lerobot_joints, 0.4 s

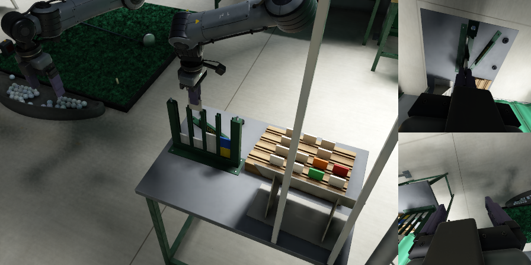R joints 16 5 18 84 -1 -100 -19, 501 -405 357, 0 0 -100, 0 -100 0, 94. L joints 56 10 -106 91 -68 -34 79, 294 3 274, 0 0 -100, -100 0 0, 5. Torso joints 786. Base. Camera 1054 428 1022, -61 -34 -72, -43 90 -6
{"right_j1.pos": 15.7, "right_j2.pos": 5.3, "right_j3.pos": 18.4, "right_j4.pos": 83.5, "right_j5.pos": -0.6, "right_j6.pos": -100.1, "right_j7.pos": -18.5, "right_grip.pos": 100, "left_j1.pos": 56.2, "left_j2.pos": 9.9, "left_j3.pos": -105.8, "left_j4.pos": 90.6, "left_j5.pos": -68.1, "left_j6.pos": -33.6, "left_j7.pos": 79.0, "left_grip.pos": 5, "t1.pos": 786.4, "forward.pos": 0.0, "left.pos": 0.0, "turn_left.pos": 0.0}

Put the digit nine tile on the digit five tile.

{"right_j1.pos": 15.7, "right_j2.pos": 5.3, "right_j3.pos": 18.4, "right_j4.pos": 83.5, "right_j5.pos": -0.6, "right_j6.pos": -100.0, "right_j7.pos": -18.5, "right_grip.pos": 100, "left_j1.pos": 50.8, "left_j2.pos": 7.4, "left_j3.pos": -110.2, "left_j4.pos": 77.7, "left_j5.pos": -55.8, "left_j6.pos": -32.8, "left_j7.pos": 67.4, "left_grip.pos": 0, "t1.pos": 786.8, "forward.pos": -0.2, "left.pos": 0.0, "turn_left.pos": 0.0}
